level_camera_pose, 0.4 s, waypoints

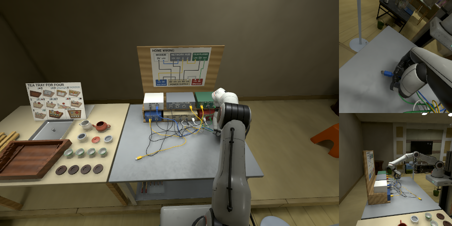R 375 772 623, 7 99 12, 6 12 -99, 0, tips 24 55 155, 27 75 157, 9 62 95, -14 59 84, -31 58 76. Base. Head -2 42. Camera 794, 0 67 74, 100 0 0
R594693406507599512506512401000t500500500i500500500m500500500r500500500l500500500 B500500500 E500500

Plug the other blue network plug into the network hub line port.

R593691403504599489516489402000t501504498i501496498m500501498r500501497l500501498
